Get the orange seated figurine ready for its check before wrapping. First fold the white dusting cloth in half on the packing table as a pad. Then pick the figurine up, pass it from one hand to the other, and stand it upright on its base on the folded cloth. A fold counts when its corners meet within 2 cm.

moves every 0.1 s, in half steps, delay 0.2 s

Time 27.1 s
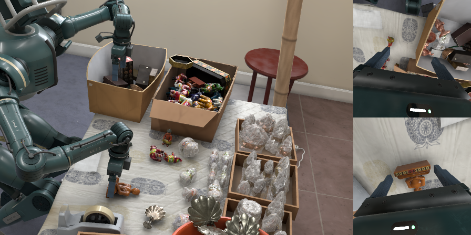C532 R484783587496600500509500600109e424735546 L473730694500600501516499599110e460691766

R500512500500500500460
R500504500500500500460
R500500500500500500460
R500498500500500500460
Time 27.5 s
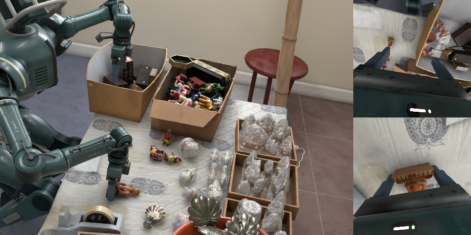C532 R484787587496600500509500600093e423737546 L473730694500600501516499599110e460691766

R500498500500500500490
R500498500500500500490
R500500500500500500490
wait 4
R500484500
R500464502500498498500 L502500498500498500495
R503440508505492494500 L506502485498492504500
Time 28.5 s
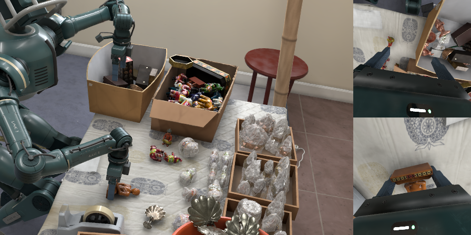C532 R483787587496600500509500600086e423737546 L473730694500600501516499599110e460691766

R504428517511484489500 L514506465493482507487
R507442531520470480500 L525510436487468513500
R508466543529458473500 L533514413480456518488
R509482549532452467500e464500478 L539516398479450524500
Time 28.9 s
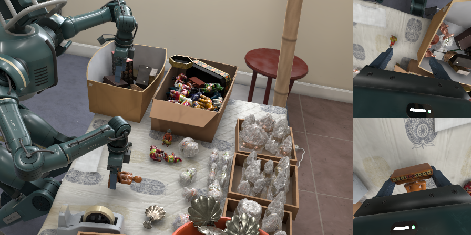C532 R484774590502600506500494600086e423734544 L475731689496600497507503600092e462691764

R509482551530454463500 L541516394479448526500
R507480551526456459500 L541516394481448528500e535516433
R507478549525456456500 L541516394483448530500e531518433
R507478547523458452500 L543516394485450533500e527518430
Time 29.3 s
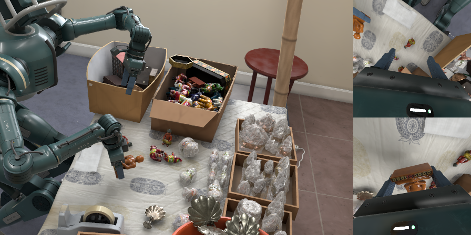C532 R486770600520593530463478590086e417734540 L483734667483596479469515594084e470694751

R507478547519460450500 L543514396486452535500
R507478547517464450500 L541512396486454537500
R507478545515468451500 L539512401488456537500
R505484533510476461500 L530510425491466527500
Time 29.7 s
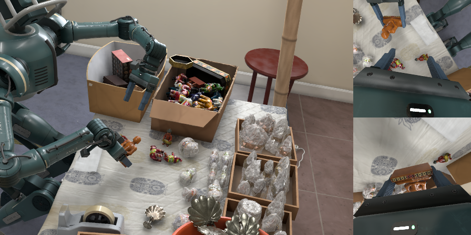C532 R487765611537577553431485570086e408736538 L492737645470587462434510575084e476698736

R502488520507486473500 L521506450494476517500
R501492510503494486500 L511502475497488510500
hold
hold
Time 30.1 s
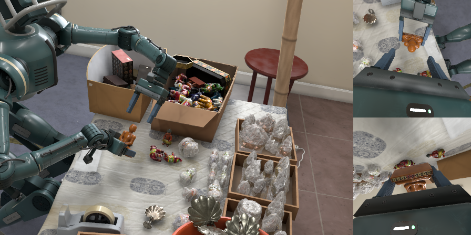C532 R488762617546562564419500558086e404738537 L497739630464579450419500558084e479703723

L500500500
L500502498
L495508493
L489518489
L478534480
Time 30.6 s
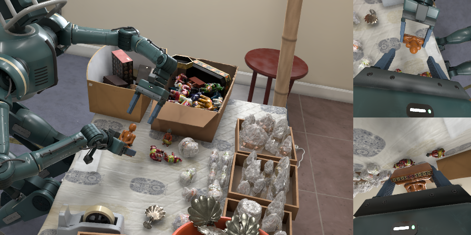C532 R488762617546562564419500558086e404739537 L497739630464579450418500558084e479704722

L473548471498500498500
L471552467
R500500500 L473550467e500518484
L477544469
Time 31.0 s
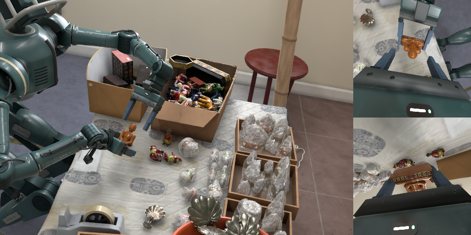C532 R488762617546562564419500558086e404739537 L493745626464579450418500558084e479707721

L482538476
L488528483
L491518487500500500460
L497510494500500500460
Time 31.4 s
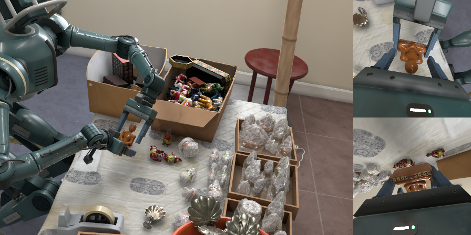C532 R488762617546562564419500558086e404739537 L488755619465579449419501558084e479711717

L500504500500500500460
L500500500500500500460
L500500500500500500460
L498500500500500500490
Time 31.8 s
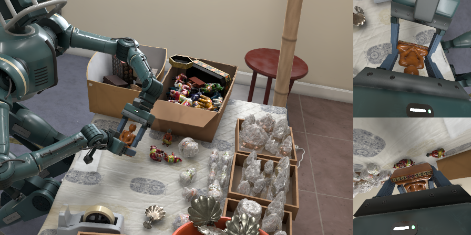C532 R488762617546562564419500558086e404739537 L487758618465579449419501558065e478713716

L498500500500500500490
L500500500500500500490
hold
hold
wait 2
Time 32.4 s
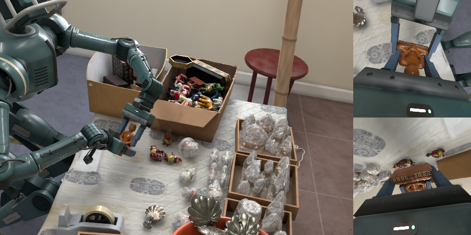C532 R488762617546562564419500558086e404739537 L487758618465579449418501558058e478713716

R500500500502500500524
hold
R500500500500500500500
R500500500 L500498500
hold
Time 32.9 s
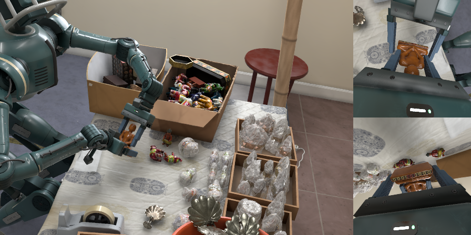C532 R488762617546561564419500558105e403739537 L487758618465579449418501558058e478713716

hold
R495496493
R488486485
R479472470
R471458455
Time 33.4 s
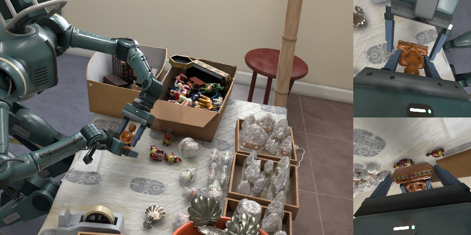C532 R488761616546561564419500558110e403738537 L487758618465579449418501558058e478713716

R464452438 L494502503502506498500
R464452424 L483506506505514492500
R464454418 L465512510508526483500
R467456416 L446518518513542473500
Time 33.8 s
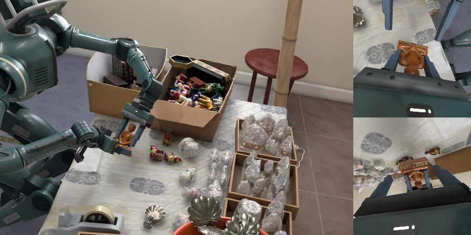C532 R481753605546561564419500558110e394730531 L486758618464580451420501560058e478712716

R472462427 L435522523517552468500
R479474448 L433526525520556466500e501462476
R489486471 L433526525520556466500e499462474
L433524525520558464500
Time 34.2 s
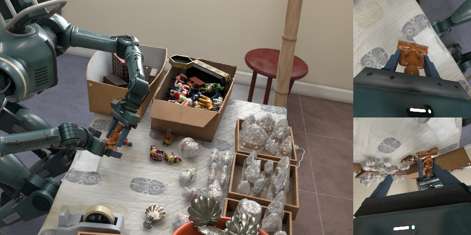C532 R474744589546561564418500558110e380713527 L475763622469590470444508582058e479709714

R498500498 L435524523520556466500
L439524522517554468500
L452530517515542473500
L473540509508524485500
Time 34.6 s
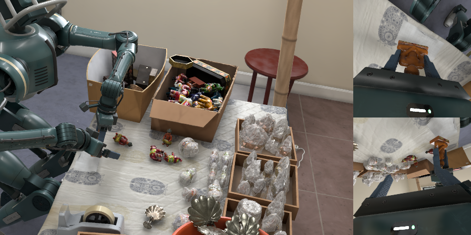C532 R473743587546561564418500558110e377708527 L461768628487599493485505599058e478702707

L488542503505510494500
L496534502
L498524500500500500500
L500516500
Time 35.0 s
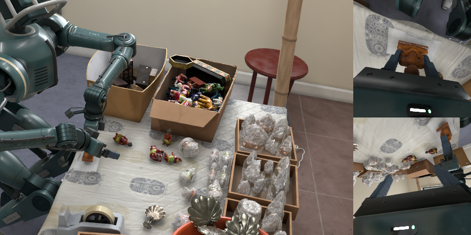C532 R473743587545561564418500558110e377708527 L456776630497600500502500600058e477702700

L500510500e500498500
hold
hold
hold
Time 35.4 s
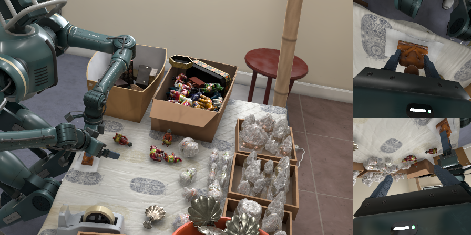C532 R473743587546561564418500558110e377708527 L456780630497600500501500600058e477704700

L500502500
L500504500
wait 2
L500502500500500500526
hold
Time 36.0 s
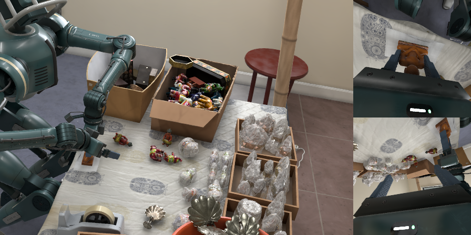C532 R473743587546561564418500558110e377708527 L455780630497600500501500600058e477703700

hold
hold
hold
hold
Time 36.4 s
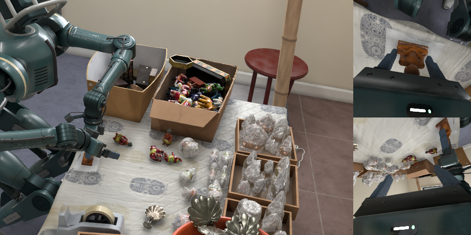C532 R473743587545561565418500558110e377708527 L455780630497600500501500600080e477704700

L500492500
L500480500
L500458500
L500436500
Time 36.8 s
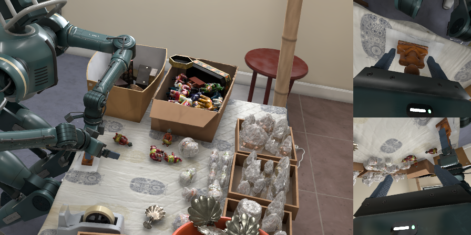C532 R473743587545561565418500558110e377708527 L455780630497600500501500600084e477703700

L502422500
L500418502
L506422517500500500511e499456528
L518432542e501458550
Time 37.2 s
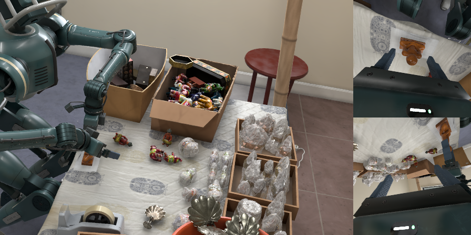C532 R473743587546561565418500558110e377708527 L456767630497600500501500600084e477697701

L528442563500500500522
L529452569
L526462563500500502508
L519474546
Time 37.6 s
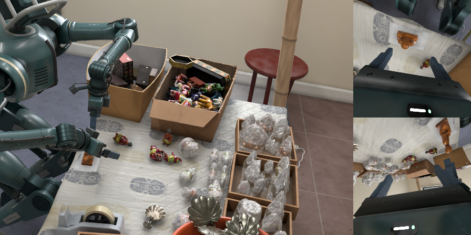C532 R473743587545561565418500558110e377708527 L459753638497600500501500600102e477689711

L511486525502500500500
L505494509
hold
hold
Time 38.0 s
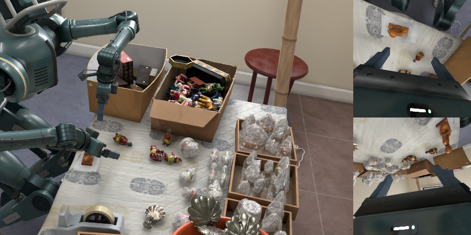C532 R473743587546561564418500558110e377708527 L463746648496600500501500600110e476687723

hold
hold
hold
hold
